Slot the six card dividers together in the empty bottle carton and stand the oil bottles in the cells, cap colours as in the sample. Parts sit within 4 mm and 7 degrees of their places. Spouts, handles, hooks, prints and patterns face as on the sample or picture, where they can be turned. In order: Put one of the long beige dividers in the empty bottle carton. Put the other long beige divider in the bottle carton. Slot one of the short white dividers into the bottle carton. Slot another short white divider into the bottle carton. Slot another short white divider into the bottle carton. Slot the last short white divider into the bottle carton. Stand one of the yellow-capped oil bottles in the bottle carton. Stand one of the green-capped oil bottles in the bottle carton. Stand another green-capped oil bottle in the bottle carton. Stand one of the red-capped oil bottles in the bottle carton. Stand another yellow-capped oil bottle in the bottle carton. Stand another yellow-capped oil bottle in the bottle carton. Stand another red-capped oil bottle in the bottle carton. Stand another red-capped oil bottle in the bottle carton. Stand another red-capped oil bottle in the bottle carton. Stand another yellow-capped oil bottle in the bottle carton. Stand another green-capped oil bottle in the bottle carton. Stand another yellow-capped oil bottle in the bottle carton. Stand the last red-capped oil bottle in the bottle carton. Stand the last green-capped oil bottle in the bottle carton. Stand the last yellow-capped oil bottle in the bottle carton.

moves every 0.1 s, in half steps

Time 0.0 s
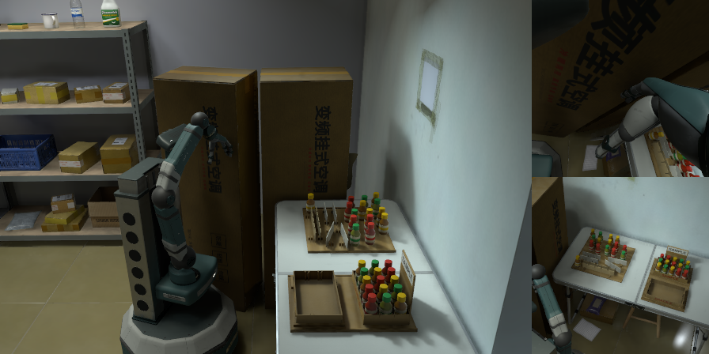C525 R442705754500600500566500576096t515488623i521606624m504606625e388722687

hold
R500498500
R500494500e500494500
R500486500e498486499
R500480500e498478499
R500474500e498474499
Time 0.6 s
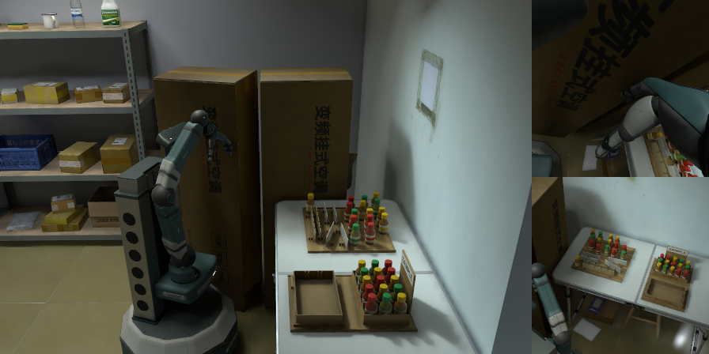C525 R442703755500600500566500576096t515488623i521606624m504606625e388719687

R500468500e498468499
R500462500e498462499
R500458500e502458501
R500452500e505458504
R500448500e507458508
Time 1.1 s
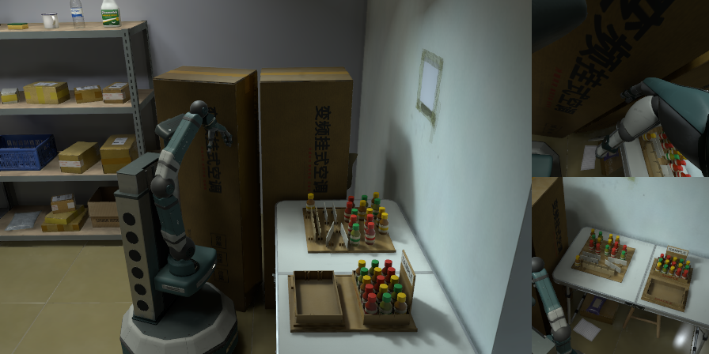C525 R442693754500600500566500576096t515488623i521606624m504606625e389709688

R500454500e503460503
R500458500e500460500
R501460498e498458499
R500460500e498460499
R498460499e500460500
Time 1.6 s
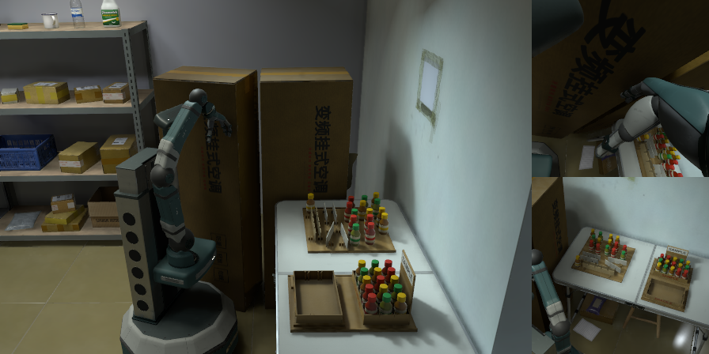C525 R442679754500600500566500576096t515488623i521606624m504606625e389697688

R500462500e498460499
R500460500e500460500
R500460500e500460500
R500458500e500460500
R500460500e498458499
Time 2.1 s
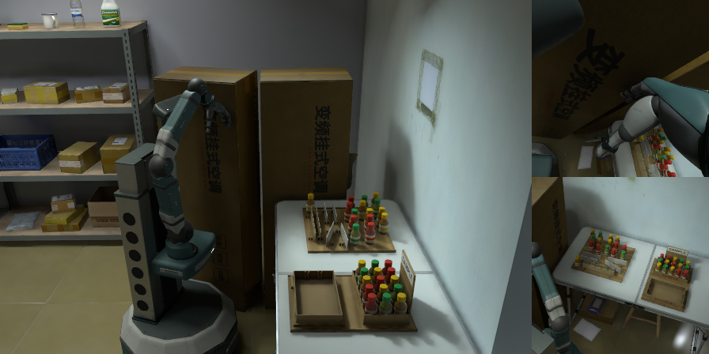C525 R442669755500600500566500576096t515488623i521606624m504606625e389686689

R500458500e500458500
R500458500e500458500
R500460500e498458499
R500458500e500458500
R500458500e500458500
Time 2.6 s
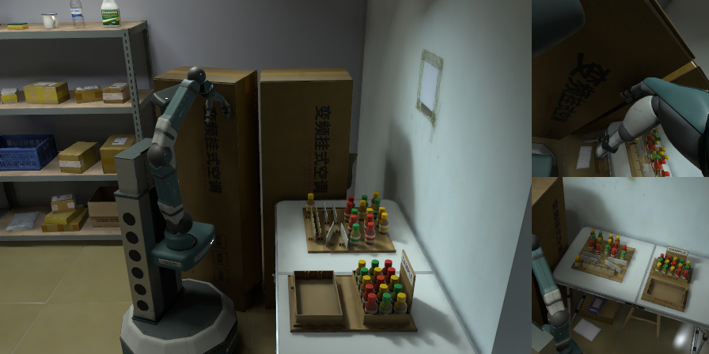C525 R442658755500600500566500576096t515488623i521606624m504606625e389674689

R500458500e500458500
R499458497e498458499
R500456500e500458500
R500458500e500458500
R500458500e500460500
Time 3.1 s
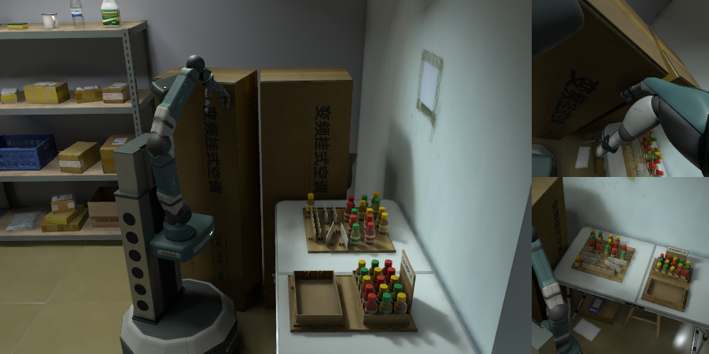C525 R442645755500600500566500576096t515488623i521606624m504606625e389663689

R500460500e498460499
R500460500e500460500
R500460500e498460499
R500460500e498460499
R500460500e498460499
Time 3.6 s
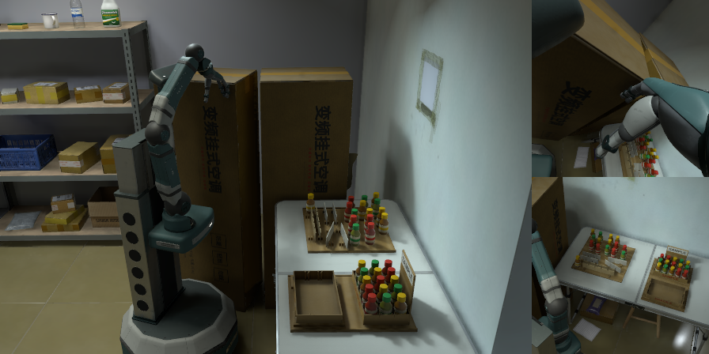C525 R442633755500600500566500576096t515488623i521606624m504606625e389651688

R500460500e498460499
R500458500e500458500
R500458500e500458500
R500460500e500460500
R501460498e500460500
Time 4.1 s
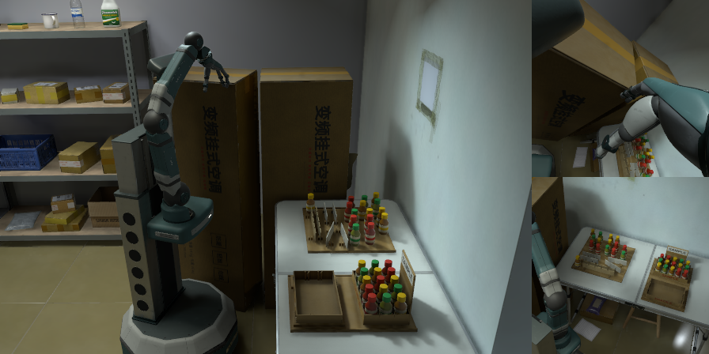C525 R442622755500600500566500576096t515488623i521606624m504606625e389640688

R501460498e500460500
R500460500e500460500
R500460500e500460500
R500462500e499460497
R500468500e494462493
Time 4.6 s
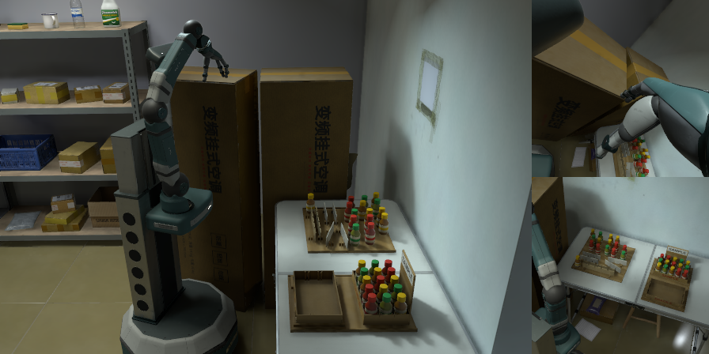C525 R442611754500600500566500576096t515488623i521606624m504606625e389629688

R500474500e493466492
R500480500e495476496
R500488500e498486499
R498492499
R498496499
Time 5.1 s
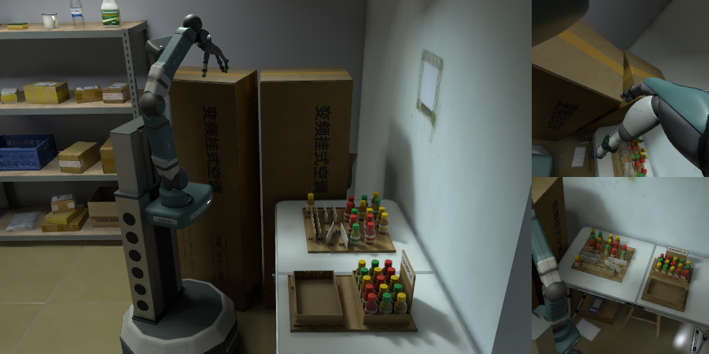C525 R442607755500600500566500576096t515488623i521606624m504606625e388623687

hold
hold
R512504497500504500500t500509501i500491501m500491500
R529512494500510500500t500512501i500488501m500488500
R550522486500518500500t500512501i500486501m500488500
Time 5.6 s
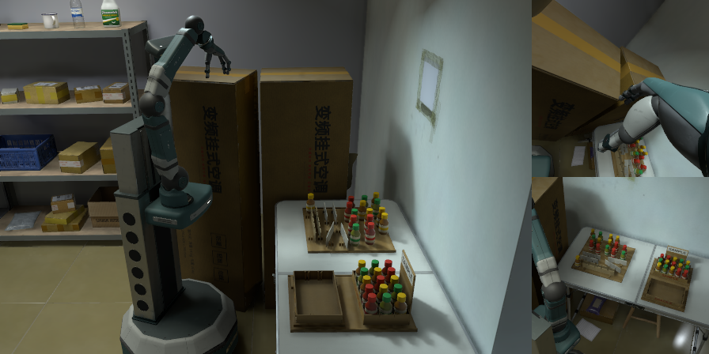C525 R446609754500600500570500572084t515497624i521595626m504597625e388623688

R571532475499526502500t500512500i500489500m500488500
R584538466499530502500t500512500i500489500m500488500
R590544457500532500500t500512500i500489500m500488500
R588546448501532498500t500512500i500489500m500488500
R585546438501532498500t500511500i500488500m500488500
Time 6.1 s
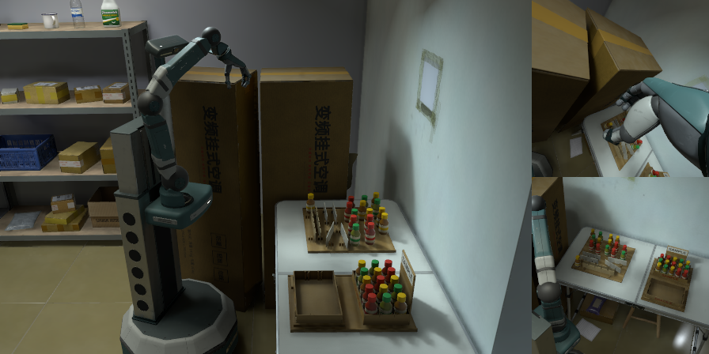C525 R468620744499600500587501549050t515514624i521579626m504580625e385623691

R580546431499532497500t500510500i500488500m500488500
R577546427498532499500t500509500i500487500m500488500
R572544423500530500500t500509500i500488500m500488500
R568544419499530497500t500510500i500493500m500495500
R558544412499530497500t500509500i500495500m500494500
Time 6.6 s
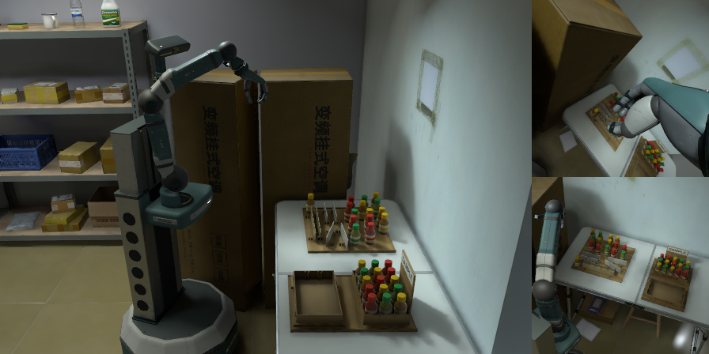C525 R487633725499600501598501522020t515528625i521562626m504564626e384623696

R548544405500530500500t500503499i500495499m500497499
R540546402500530500500t501510497i500490497m500493498
R533546399498530499500t500503499i500497499m500499499
R523546396498528499500t501509497i500496498m500498499
R517546396498528499500t499498501i500506501m500502501
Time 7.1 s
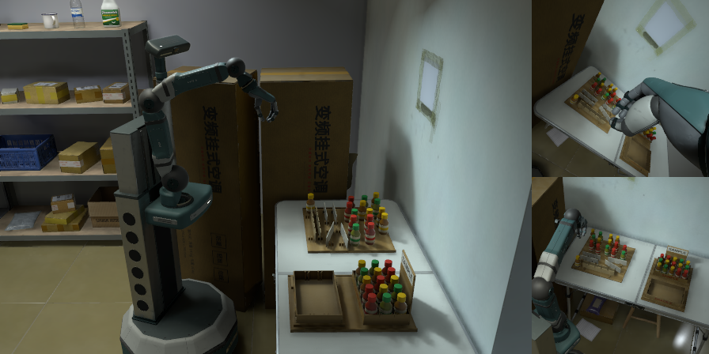C525 R496644703499600501600501497007t516536623i521556624m504560624e385623700

R509546394500530500500t500500501i500501500m500499500
R502548395500530500500t500503500i500498500m500498500
R495548395498528499500t501508497i499494498m500496499
R489548394498528499500t500497501i500504501m500501501
R481548397498528499500t499494502
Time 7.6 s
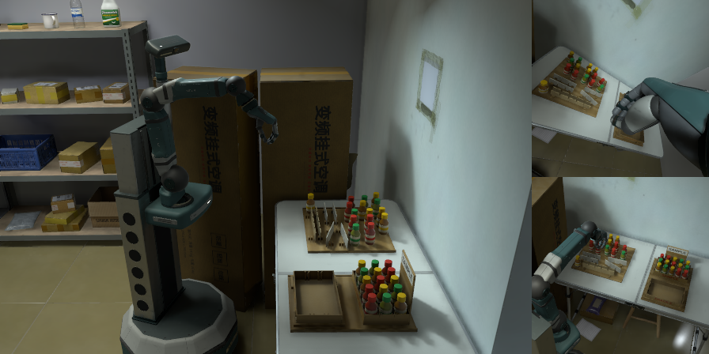C525 R496659674499600502595502468004t516538623i521556624m504558625e385623704

R476550399500528500500m500503501
R468552402500528500500
R463552404498528499500
R456552408498526499500
R451554410499526502500
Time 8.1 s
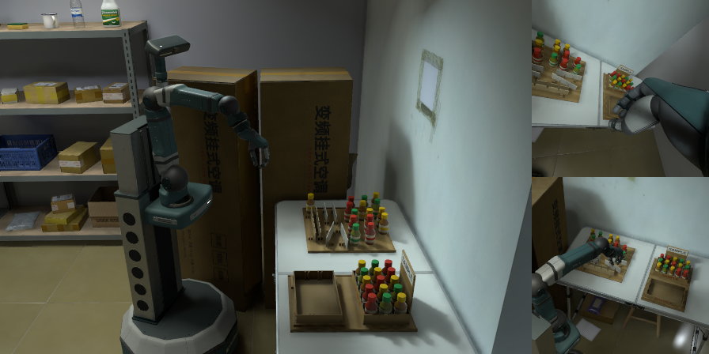C525 R488673650500600503583502445012t515533624i521561625m504560625e386623708

R445556413499526502500
R440556420500526500500
R437556430500526500500
R438556434500524500500
R442556434498522499500
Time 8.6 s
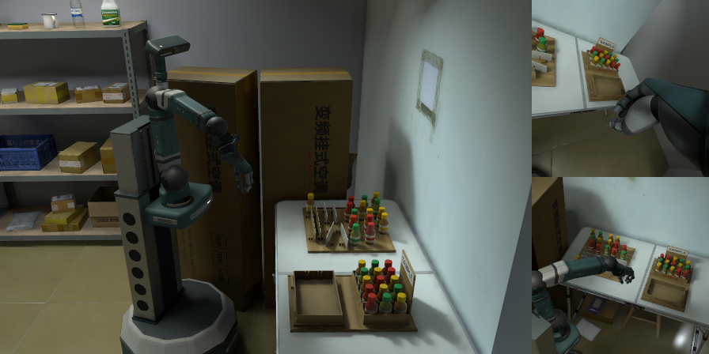C525 R475687633500600504569503428012t515533624i521561625m504560625e389623710

R447554432500522500500
R449558428499522502500
R448564426500522500500
R445568427500524500500
R444570426500522500500
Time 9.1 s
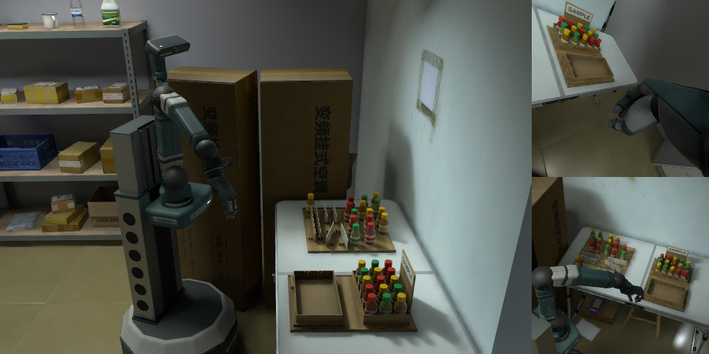C525 R461705612501600504550503414012t515533624i521561625m504560625e397622704

R444572430499520502500
R447574434500520500500
R450576440498518499500
R457576445498514499500
R467566456500510500500
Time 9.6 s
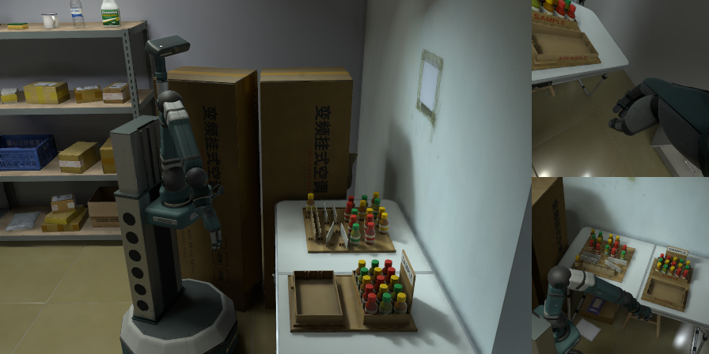C525 R449725597502600504536503407012t515533624i521561625m504560625e404622689

R480554467500508500500
R488538479
R494524489
hold
R498502499
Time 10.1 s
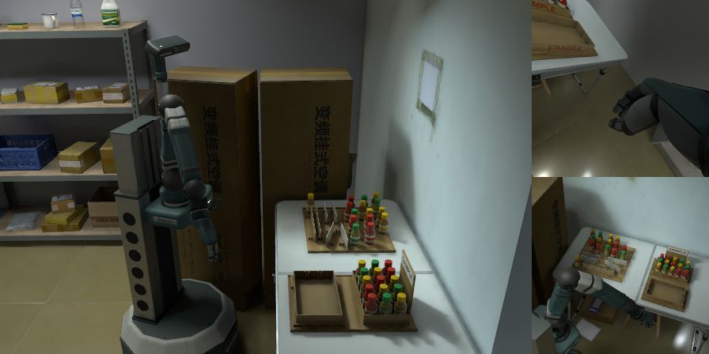C525 R447733593502600504533503406012t515533624i521561625m504560625e407624680

R498500499
hold
hold
B507500495
B519500486
B532499476
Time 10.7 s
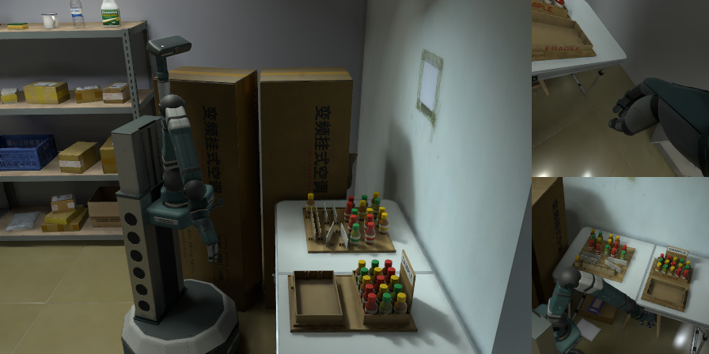C525 R448733590502600504532503405012t515533624i521561625m504560625e410624679

B543499468
R498500499 B552498463
B558498458
B561498456
B561498457
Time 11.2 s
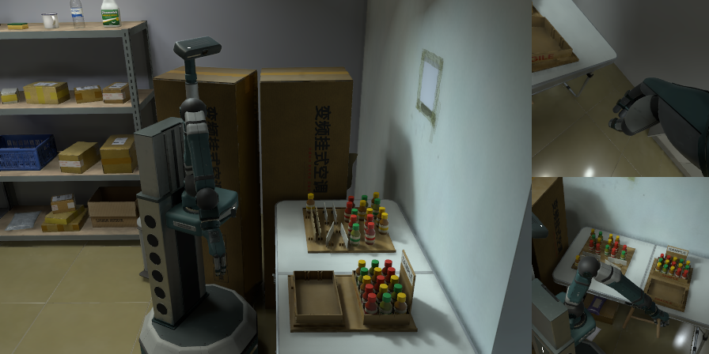C525 R457733571502600504518503402012t515533624i521561625m504560625e432624664

B558498458
B551498463
R498500499 B541499470
B530499479
B518499487
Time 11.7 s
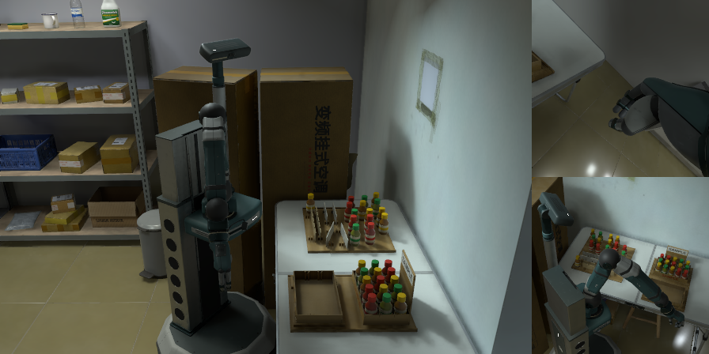C525 R463733553503600503506503400012t515533624i521561625m504560625e450624648

R501500503
B499500505
R499498502 B498499513
B499499520
B498499526
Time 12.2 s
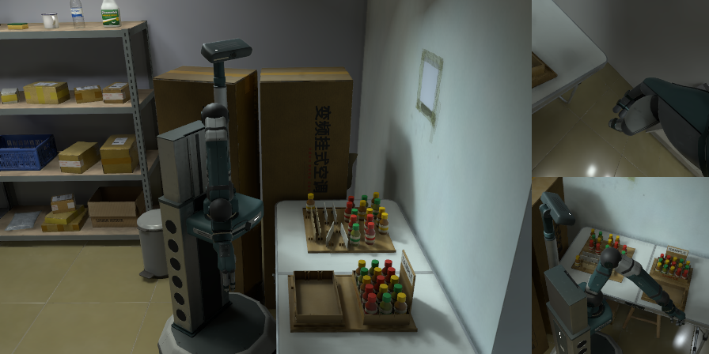C525 R466733552503600503506503400012t515533624i521561625m504560625e452624647

R500500500 B498499532
B497499538
R503500499 B497499545
B497499550
B497499555
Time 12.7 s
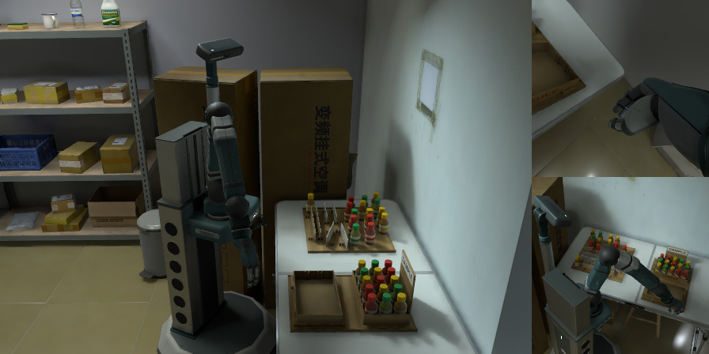C525 R485733559502600504523503403012t515533624i521561625m504560625e455624651

B496499560
B495499565
B495499568
R502500501 B495499572
B495499575
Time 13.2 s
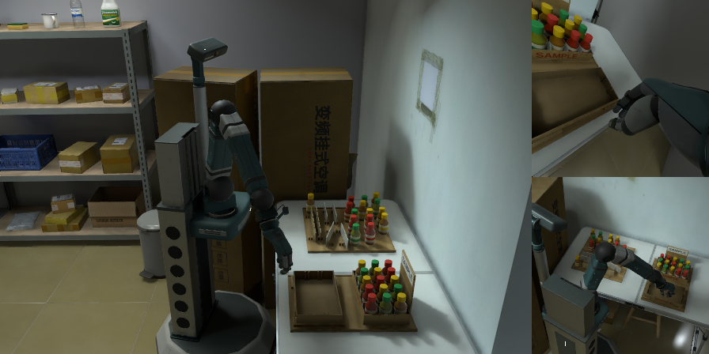C525 R508733574501600504544503410012t515533624i521561625m504560625e459624657

B495499578
B495499580
B495499582
B495499582
B495499582
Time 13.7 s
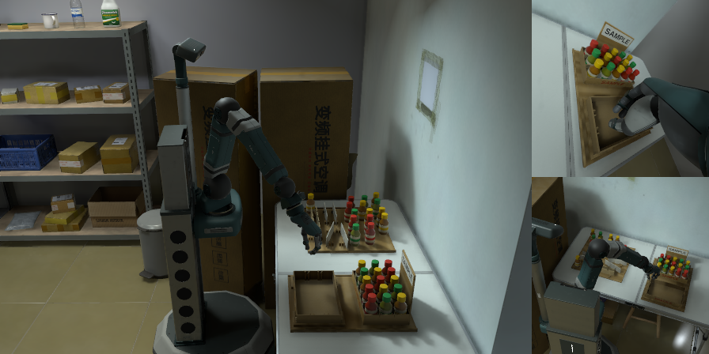C525 R536733605500600504571503430012t515533624i521561625m504560625e461624666

B495499583
B495499582
B495499580
B495499578
B496498575
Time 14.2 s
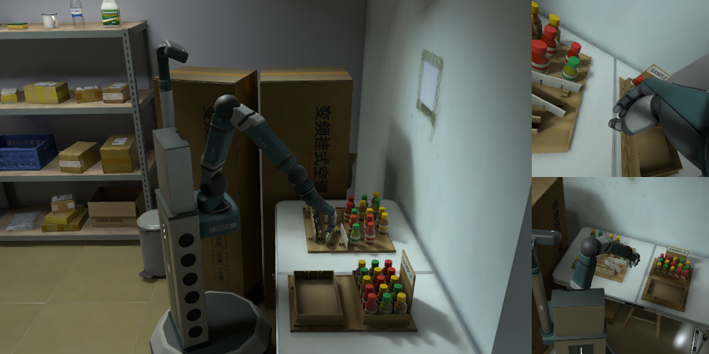C525 R550733641499600504590503456012t515533624i521561625m504560625e460624676

B496498572
B496498569
B496498565
B497498560
R500500500 B497498556
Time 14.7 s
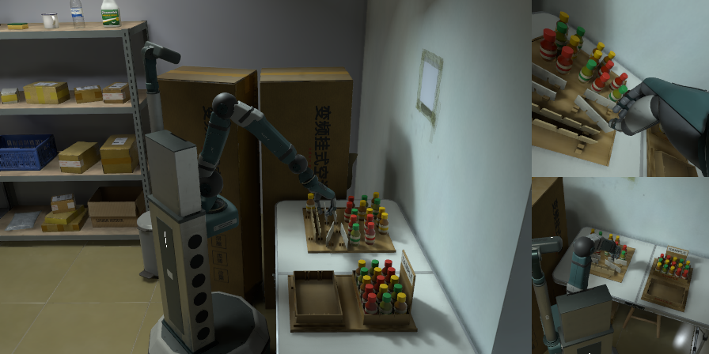C525 R553733672498600504598503480012t515533624i521561625m504560625e458624683

B497498551
B497498545
R500500500 B498498537
B499498532
R500500500 B499498526
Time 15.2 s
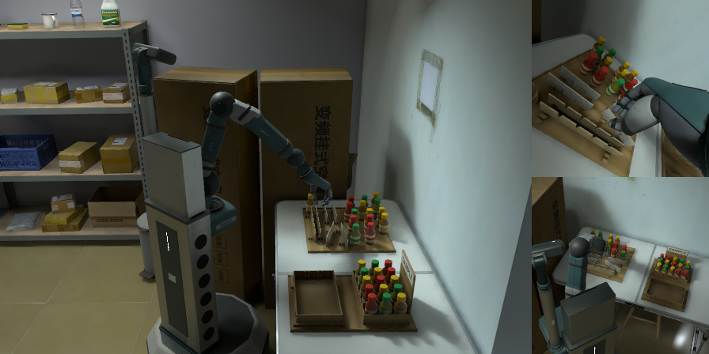C525 R551733692497600503600503496012t515533624i521561625m504560625e455624687

B499498520
R501500498 B500498513
R501500498
hold
hold
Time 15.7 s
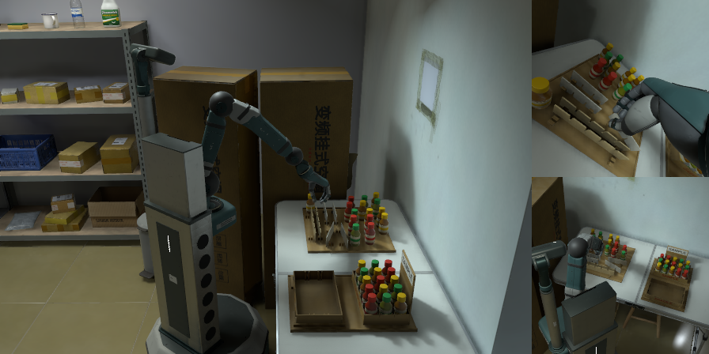C525 R550733696497600503600503500012t515533624i521561625m504560625e454624688

R505502502 B500500500
R510506507
R510524507
R507540503
R504544502
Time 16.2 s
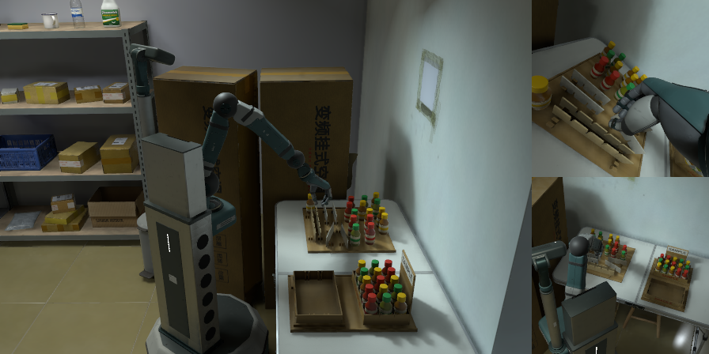C525 R552738697497600503600503501012t515533624i521561625m504560625e459626688

R500538500
R498526499
R500518500
R500508500
hold
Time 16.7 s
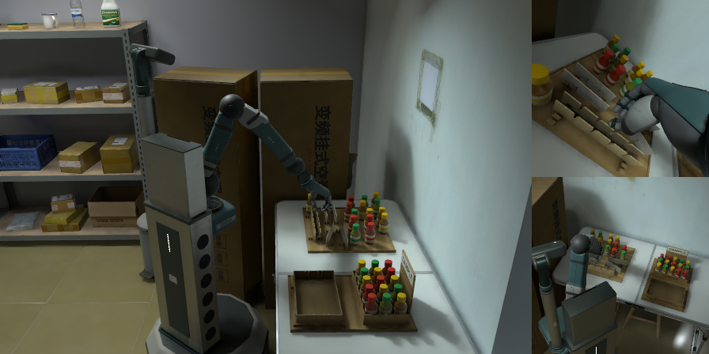C525 R552744698497600503600503501012t515533624i521561625m504560625e464627689

R500500500
hold
R500502500
R500510500
R501522498
R501530498500502500500
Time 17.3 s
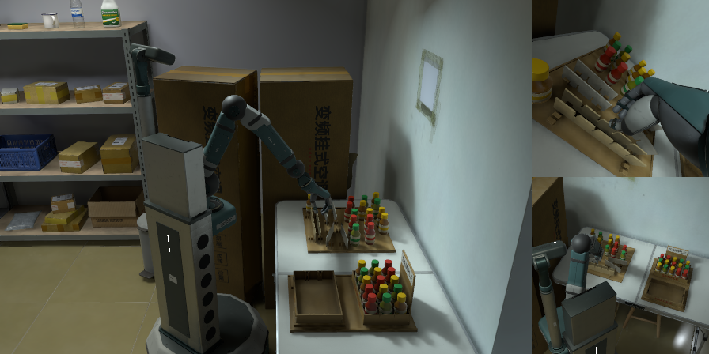C525 R552748697497600503600503501012t515533624i521561625m504560625e466628689

R501532498
R501530498
R500526500
R500520500
R500516500
